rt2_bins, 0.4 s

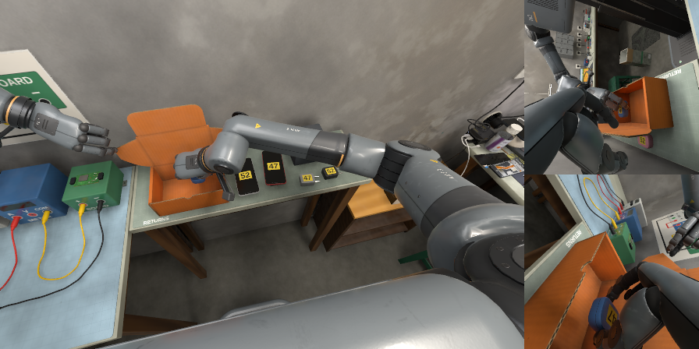R 529 101 84, 50 0 -87, 11 99 7, 25, tips 17 15 123, 25 68 125, 6 45 64, -14 43 57. L 579 292 202, 45 -43 -78, 69 72 0, 21, tips 17 -20 123, 26 -72 125, 6 -44 75, -13 -40 67. Base. Head -12 55. Camera 121 -14 619, 56 -11 -82, -20 -98 0

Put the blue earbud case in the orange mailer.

0 127 128 90 128 128 128 228 128 129 128 128 128 128 128 128 128 128 128 128 128 128 128 128 128 128 200 128 128 128 128 128 128 128 128 128 128 128 128 128 128 128 128 128
